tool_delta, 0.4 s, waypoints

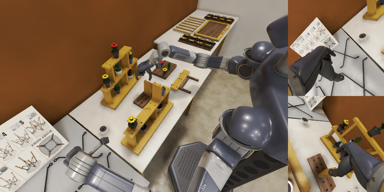R -16 631 719, -1 100 1, -100 -1 5, 44, tips 15 6 124, 15 87 126, 6 43 75, -10 40 66, -21 39 60. L -269 655 210, 0 100 0, 79 0 -61, 52, tips 15 -1 125, 15 -92 126, 6 -43 74, -10 -40 66, -21 -39 59. Base. Camera 846, -2 74 67, 100 2 0

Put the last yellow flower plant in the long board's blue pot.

R370448543500500500500t500500500i500500500m500500499r500500500l499500499 L500500500500500500501t500500500i500500500m500500500r500500499l500500500 B500500500
